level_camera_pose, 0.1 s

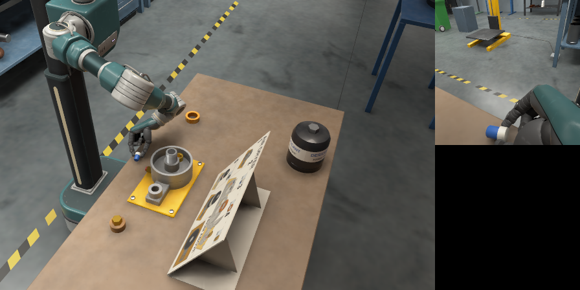R -231 1033 1049, -9 75 -65, -99 -1 14, 8, tips 15 29 125, 16 60 126, 7 44 67, -10 40 59, -21 39 53. Base. Camera 1053, 4 68 73, 100 -6 0
R442758512491575435401499514008t500500500i500500500m500500500r500500500l500500500 B500500500

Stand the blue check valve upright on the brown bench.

R442755511491581443401499514000t502515496i502487496m500500498r500500499l500501499
